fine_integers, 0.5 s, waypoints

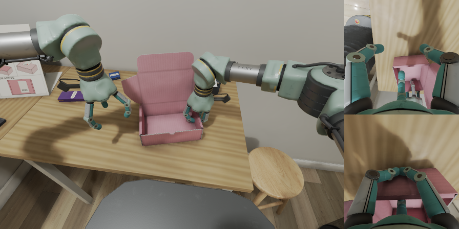R 545 -27 821, 0 2 -100, -94 34 1, 5, tips 0 -12 143, 4 -4 145, -12 7 143. L 430 255 941, 0 -1 -100, 77 64 0, 86, tips 0 51 147, 43 -25 147, -44 -26 147. Base. Head 8 48. Camera 107 10 1340, 66 9 -75, 14 -99 0
54536,-2675,82111,-17931,25659,256,500,0,-1216,14326,370,-352,14503,-1247,685,14321,43040,25508,94130,13313,28369,-120,8557,0,5108,14657,4335,-2512,14652,-4423,-2572,14700,0,0,0,1400,8394

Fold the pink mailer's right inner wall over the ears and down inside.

54625,-2558,82056,-17945,25661,271,1790,0,564,13271,-2827,-1630,11751,1022,-623,12688,43171,25587,94039,13319,28364,-154,8581,0,5107,14657,4294,-2526,14650,-4397,-2545,14699,-42,50,1,1411,8393
